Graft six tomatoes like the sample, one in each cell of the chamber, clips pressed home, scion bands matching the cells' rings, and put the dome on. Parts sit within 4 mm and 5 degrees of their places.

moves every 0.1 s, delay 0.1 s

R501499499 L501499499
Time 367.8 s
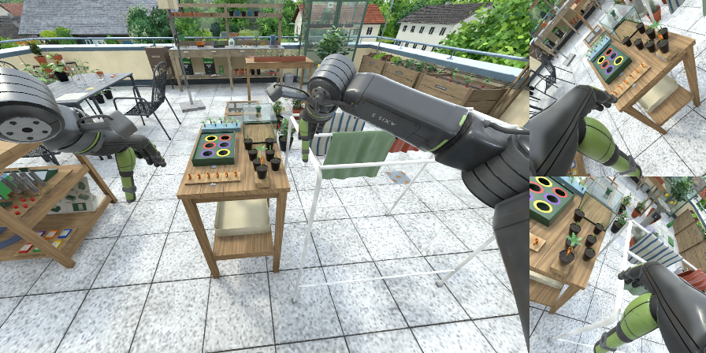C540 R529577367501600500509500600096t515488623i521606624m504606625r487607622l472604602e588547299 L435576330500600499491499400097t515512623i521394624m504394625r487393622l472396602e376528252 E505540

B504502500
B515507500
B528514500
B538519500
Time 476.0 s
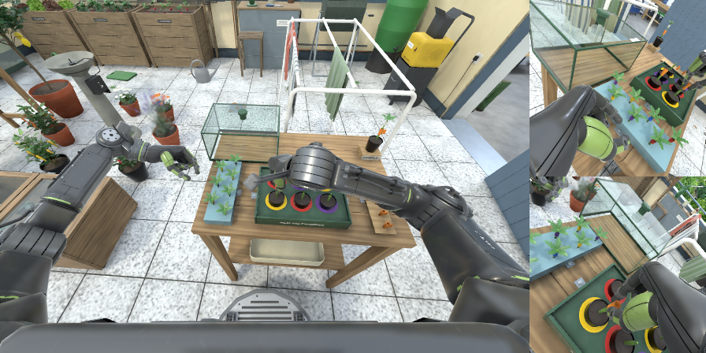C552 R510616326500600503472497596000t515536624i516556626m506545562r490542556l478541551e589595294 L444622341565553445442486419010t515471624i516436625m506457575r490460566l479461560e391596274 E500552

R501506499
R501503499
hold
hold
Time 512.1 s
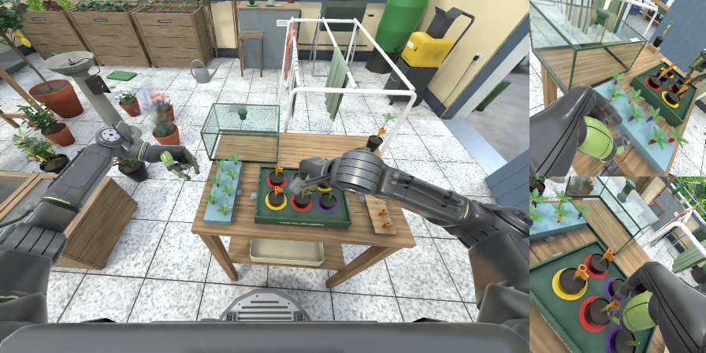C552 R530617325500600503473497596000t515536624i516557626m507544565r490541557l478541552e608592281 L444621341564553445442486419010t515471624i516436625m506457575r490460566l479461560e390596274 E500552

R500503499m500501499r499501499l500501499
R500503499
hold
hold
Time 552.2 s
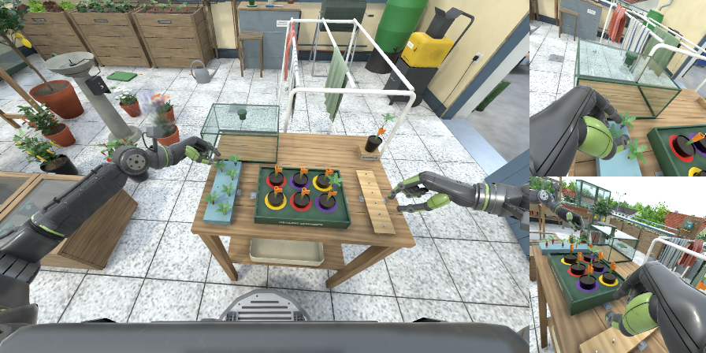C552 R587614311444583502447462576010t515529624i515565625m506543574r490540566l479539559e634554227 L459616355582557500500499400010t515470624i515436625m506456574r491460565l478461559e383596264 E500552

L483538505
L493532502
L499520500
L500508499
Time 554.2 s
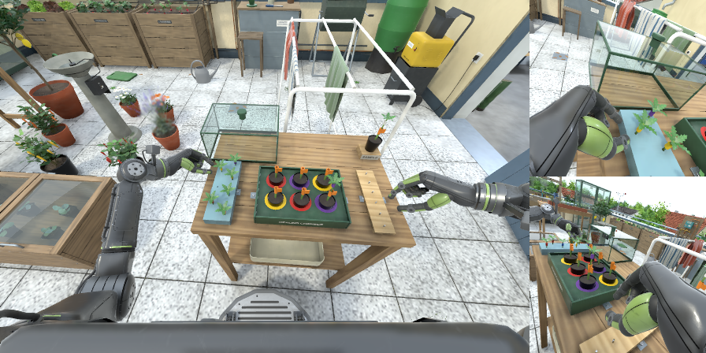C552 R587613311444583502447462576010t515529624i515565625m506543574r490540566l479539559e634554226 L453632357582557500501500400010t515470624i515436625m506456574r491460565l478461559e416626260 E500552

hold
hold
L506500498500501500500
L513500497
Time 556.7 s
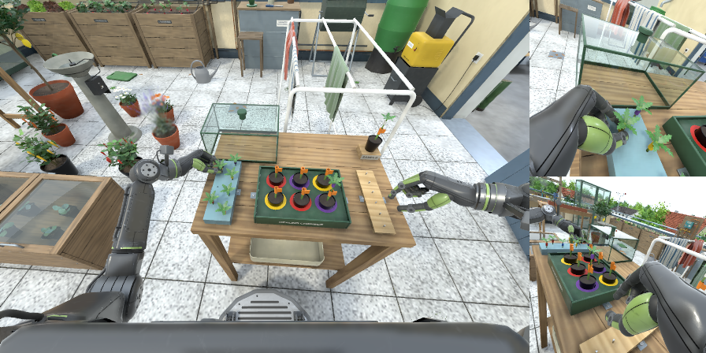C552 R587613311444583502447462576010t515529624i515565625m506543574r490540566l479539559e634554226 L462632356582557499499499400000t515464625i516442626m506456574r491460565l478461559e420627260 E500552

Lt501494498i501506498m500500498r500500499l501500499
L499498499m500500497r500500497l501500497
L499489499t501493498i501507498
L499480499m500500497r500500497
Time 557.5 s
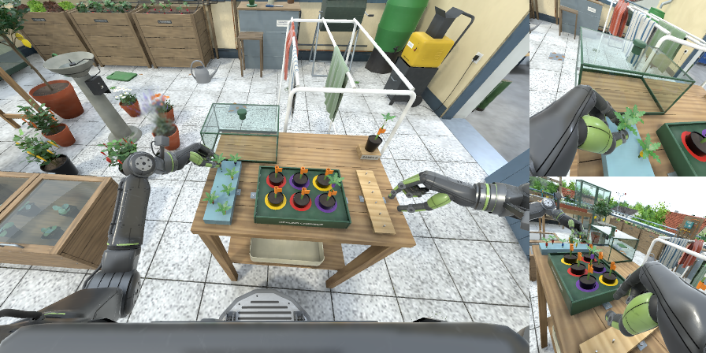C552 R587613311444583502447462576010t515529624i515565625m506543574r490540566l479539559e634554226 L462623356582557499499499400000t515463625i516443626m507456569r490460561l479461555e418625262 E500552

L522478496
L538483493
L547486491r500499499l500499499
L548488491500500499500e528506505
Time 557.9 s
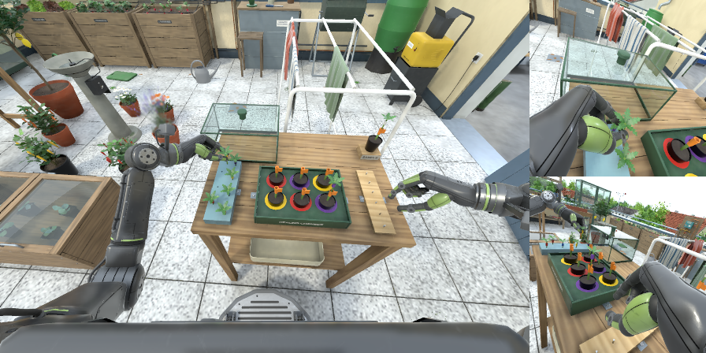C552 R587613311444583502447462576010t515529624i515565625m506543574r490540566l479539559e634554226 L471615355582557499499499400000t515463625i516443626m507456566r490459560l478460554e421625265 E500552

L548490491e522503506
L549490491e512499509
L548490491500500499500e504494512
L548489491e503492516
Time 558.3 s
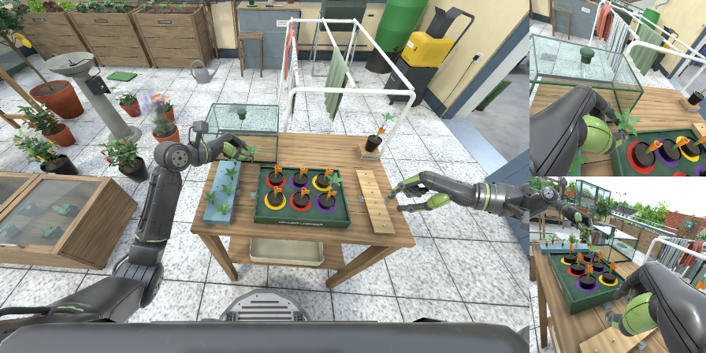C552 R587613311444583502447462576010t515529624i515565625m506543574r490540566l479539559e634554226 L492610351582557499499499400000t515463625i516443626m507456566r490459559l478459554e429626268 E500552

L548490491e506491518
L549490491499500499500e508489521
L549489491e508485524
L548490491e510483526
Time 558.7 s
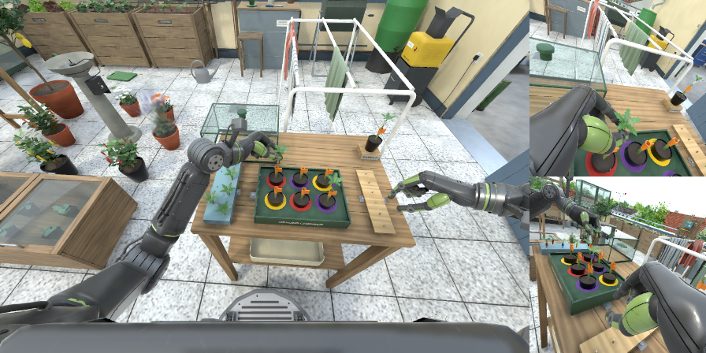C552 R587613311444583502447462576010t515529624i515565625m506543574r490540566l479539559e634554226 L514606348583556498499498400000t515463625i516443626m507456566r490459559l478459554e431622276 E500552

L548490491500500499500e513481527
L548490491e521483524
L547492491e532490515
L543497491e537497506
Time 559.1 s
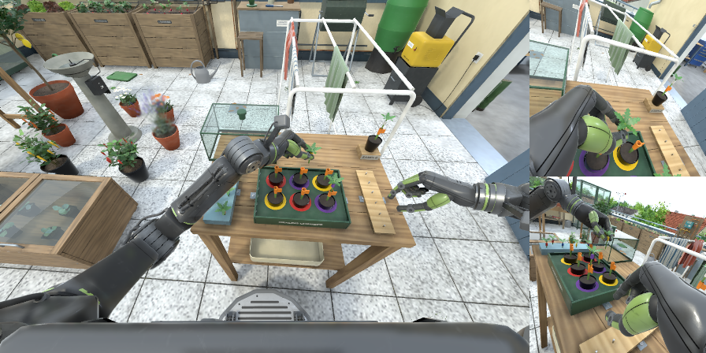C552 R587613311444583502447462576010t515529624i515565625m506543574r490540566l479539559e634554226 L535603344583555498499498400000t515463625i516443626m507456566r490459559l478459554e437615287 E500552

L529506494
L512513497
L502511499499500499500
hold
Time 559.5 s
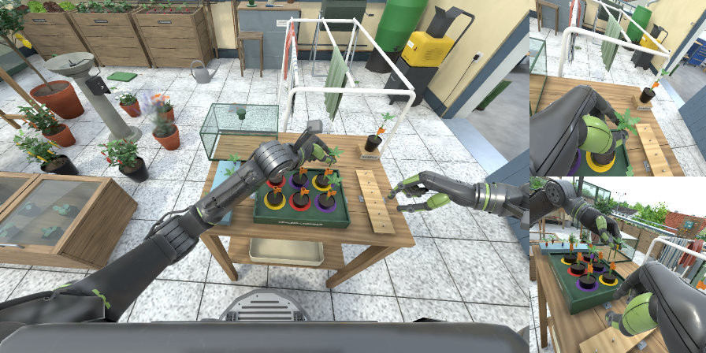C552 R587613311443582502447462576010t515529624i515565625m506543574r490540566l479539559e633554226 L548605342583556498499497400000t515463625i516443626m507456566r490459559l478459554e447615287 E500552

hold
hold
hold
hold
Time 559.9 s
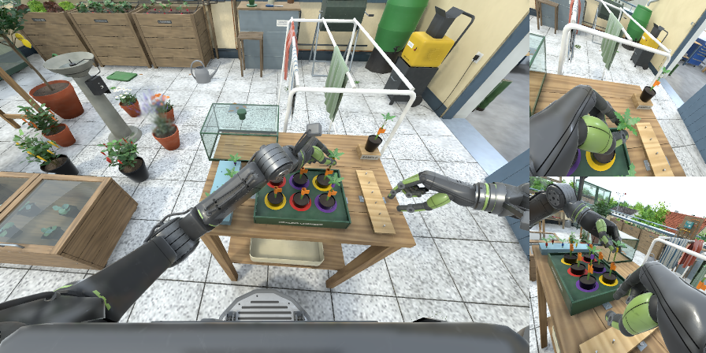C552 R587613311444583502447462576010t515529624i515565625m506543574r490540566l479539559e634554226 L549606342584555497499497400000t515463625i516443626m507456566r490459559l478459554e447616287 E500552

L497501500
L496503500
L497504500
L498504499501499500500
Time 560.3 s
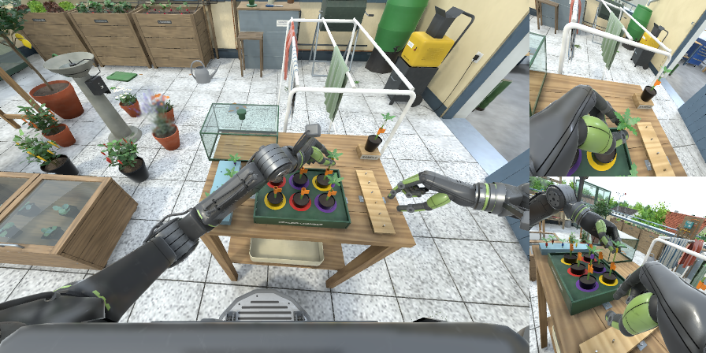C552 R587613311444583502447462576010t515529624i515565625m506543574r490540566l479539559e633554226 L548607342584555497499497400000t515463625i516443626m507456566r490459559l478459554e447616286 E500552

L499504499
L499504499500500500500
L499505499
L499506499
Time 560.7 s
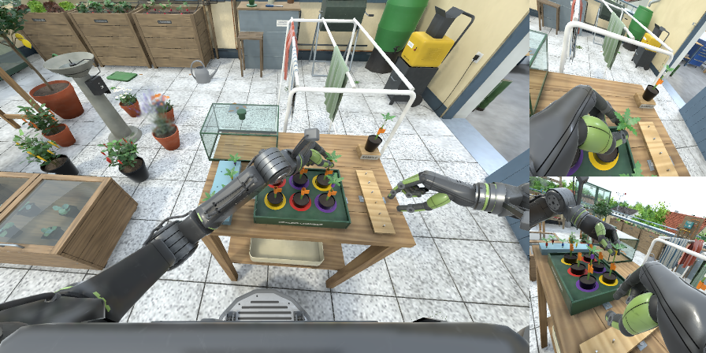C552 R587613311444583502447462576010t515529624i515565625m506543574r490540566l479539559e633554226 L548609342584555498500497400000t515463625i516443626m507456566r490459559l478459554e446617285 E500552

L499504499
hold
hold
hold
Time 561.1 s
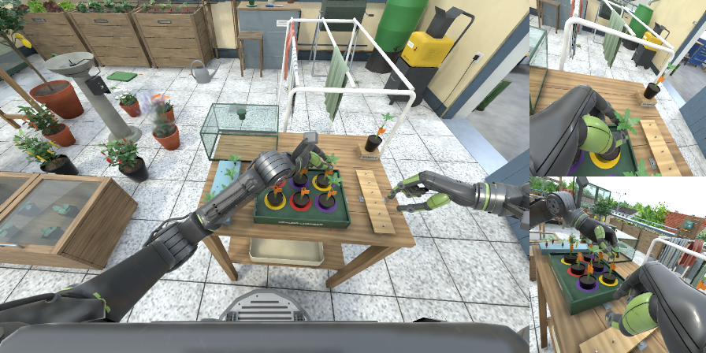C552 R587613311444583502447462576010t515529624i515565625m506543574r490540566l479539559e633554226 L548611342583555498500497400000t515463625i516443626m507456566r490459559l478459554e446618284 E500552

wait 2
L499498499
hold
L500498499
hold
L499498499
Lt501495499i501504499
Lt500498500i500501500
Lt500501500i500499500
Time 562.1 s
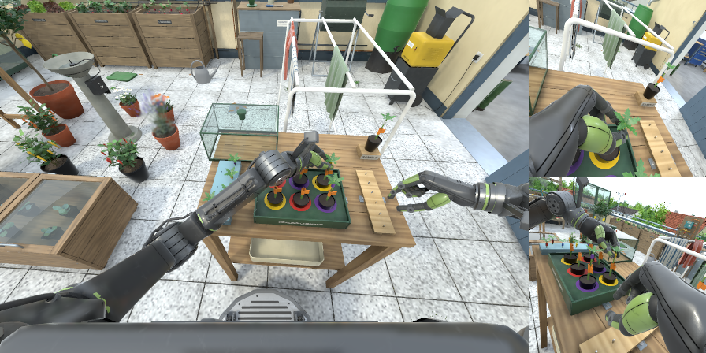C552 R587613311444583502447462576010t515529624i515565625m506543574r490540566l479539559e633554226 L548611342583555498500497400000t515463625i516443626m507456566r490459559l478459554e446617285 E500552

Lt500503500i500497500
Lt500505499i499495499
Lt500507499i499493499m500501503r500500502l500500502
Lt500505500i499495500m500501505r500500503
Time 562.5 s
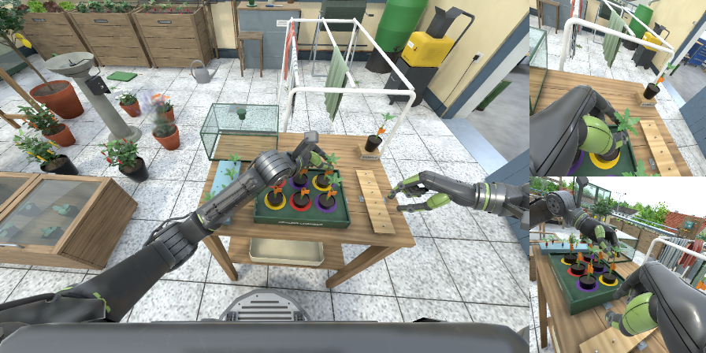C552 R587613311444583502447462576010t515529624i515565625m506543574r490540566l479539559e633554226 L548611342583555498500497400003t515466625i516440626m507456566r490459559l478459554e446617285 E500552

Lm500500505r500500504l501502503
L497499499m500500505r500499503l501502503
L489499499m500500502r500500502l501501503
L478499500m499500502r500500502
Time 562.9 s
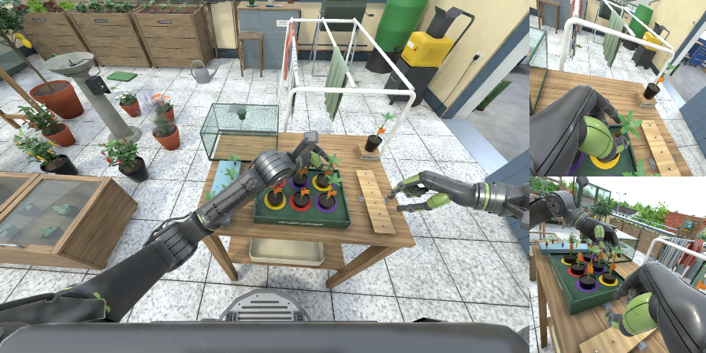C552 R587613311444583502447462576010t515529624i515565625m506543574r490540566l479539559e633554226 L548611342583555498500497400011t515471625i515435626m507457571r490459563l479461557e446618284 E500552

L468499502m499500502l500500502e473499499
L462499504e467498498
L455500508501499500500r500501501e463497496
L450502511
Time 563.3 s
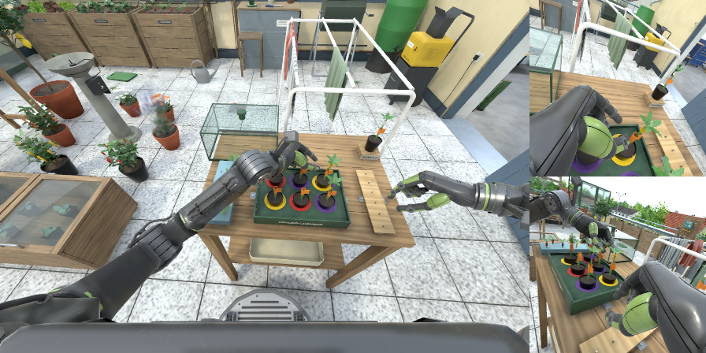C552 R587613311444583502447462576010t515529624i515565625m506543574r490540566l479539559e633554226 L536611343583555498500497400010t515471625i515435626m506457574r490459565l479461559e435618284 E500552

L448502513500499501500r500501501
L448502514500499501500
L448502514501499500500
L448503513501499500500
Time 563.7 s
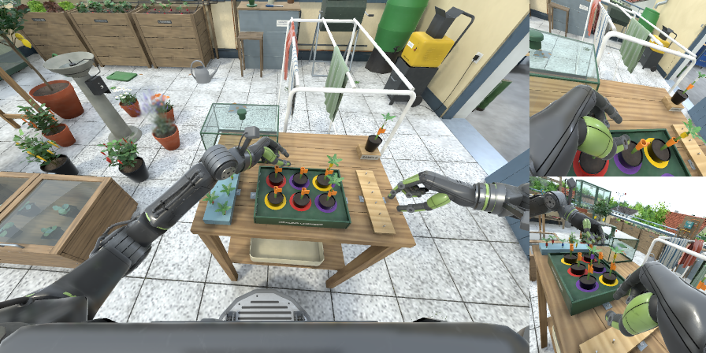C552 R587613311444583502447462576010t515529624i515565625m506543574r490540566l479539559e634554226 L514612349583556500502498400010t515471625i515435626m506457574r490460566l479461560e418615281 E500552

L448502513501498501500
L448502514e465482491
L448502514500499500500
L448502514500499500500
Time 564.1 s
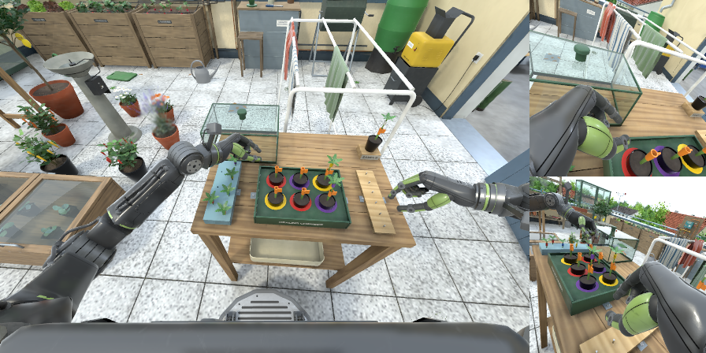C552 R587613311444583502447462576010t515529624i515565625m506543574r490540566l479539559e634554226 L492614355583556503504499400010t515471625i515435626m506457574r490460566l479461560e403609276 E500552

L449504513500499501500
L451509512501498501500
L462523509
L475537505
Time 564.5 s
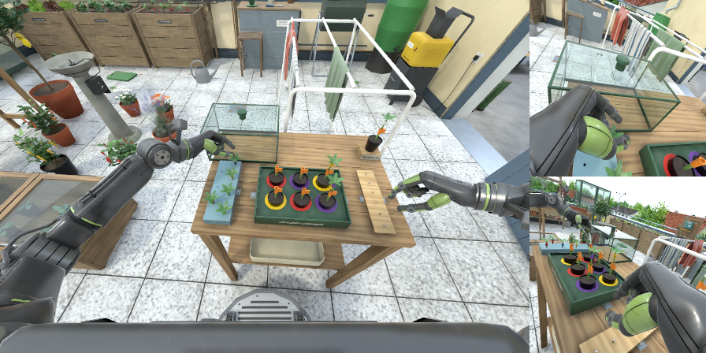C552 R587613311444583502447462576010t515529624i515565625m506543574r490540566l479539559e634554226 L471616362582557505506499400010t515471625i515435626m506457574r490460566l479461560e392602271 E500552

L489536502
L497526500
L500513499
hold
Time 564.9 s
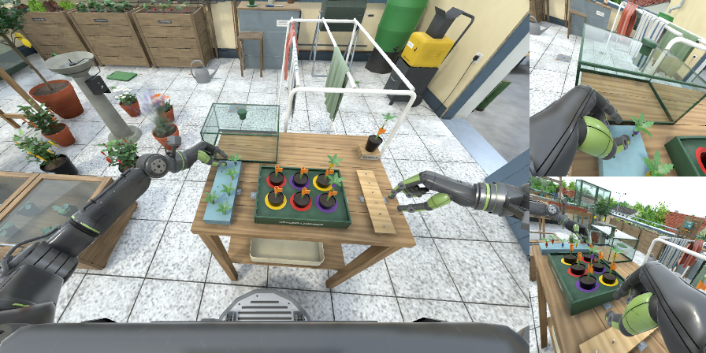C552 R587613311444583502447462576010t515529624i515565625m506543574r490540566l479539559e634554226 L465630363582557505506500400010t515471625i515435626m506457574r490460566l479461560e393605268 E500552

hold
L499499499
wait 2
Le508509498
Le516519494
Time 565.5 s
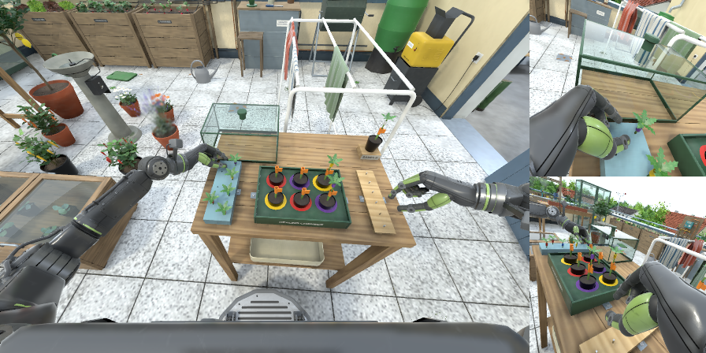C552 R587613311444583502447462576010t515529624i515565625m506543574r490540566l479539559e634554226 L464632363582557505507500400010t515471625i515435626m506457574r490460566l479461560e393606268 E500552

L500499499e522524493
Le524524494
Le527523495
L499500499e529522496
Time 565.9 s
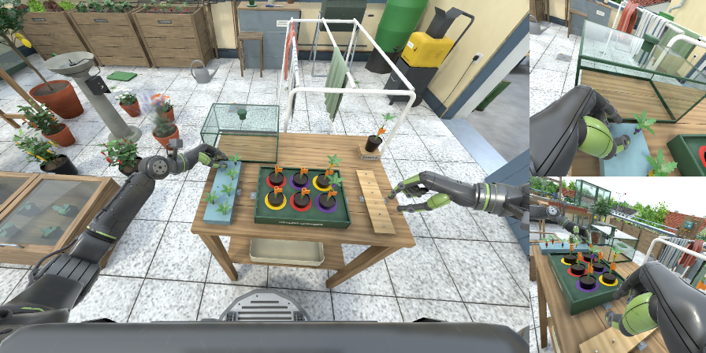C552 R587613311444583502447462576010t515529624i515565625m506543574r490540566l479539559e634554226 L465631364582557505507500400010t515471625i515435626m506457574r490460566l479461560e401615265 E500552

Le531520497
Le533518498
L499499499e534515500
Le531512501
